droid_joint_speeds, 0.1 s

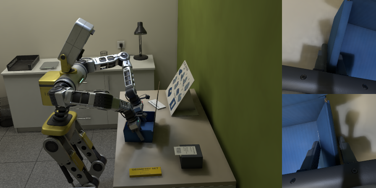R joints 98 25 -125 105 -120 54 -88, 480 -97 34, 41 2 -91, 4 -100 -1, 38. L joints 95 33 -124 108 -123 57 -88, 470 137 23, 39 1 -92, 3 -100 0, 9. Torso joints 397. Base. Camera 682 -1721 1059, -11 90 -41, 99 11 -3

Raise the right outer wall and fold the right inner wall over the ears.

[0.07, 0.06, 0.00, 0.09, 0.02, 0.03, -0.01, 0.85, 0.00, 0.01, 0.00, 0.01, -0.01, 0.00, 0.01, 1.00, 0.001, 0.000, 0.000, 0.00]
